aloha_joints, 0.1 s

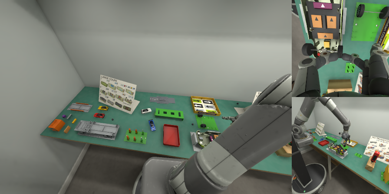R joints 49 28 -7 103 -7 56 -71, 388 -443 148, 6 -1 -100, 100 -7 6, 8, tips 0 -18 159, 30 103 174, 0 14 160, -30 94 176. Torso joints 741. Base. Camera 21 162 812, 70 5 -71, 8 -100 0
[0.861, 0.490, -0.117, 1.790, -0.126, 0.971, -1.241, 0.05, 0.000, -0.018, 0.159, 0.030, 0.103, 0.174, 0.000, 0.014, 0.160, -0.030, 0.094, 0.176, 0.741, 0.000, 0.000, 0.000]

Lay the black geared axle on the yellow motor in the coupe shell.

[0.801, 0.544, -0.151, 1.744, -0.209, 1.027, -1.181, 0.00, 0.000, -0.010, 0.154, 0.030, 0.108, 0.170, 0.000, 0.003, 0.154, -0.030, 0.095, 0.176, 0.741, 0.000, 0.000, 0.000]
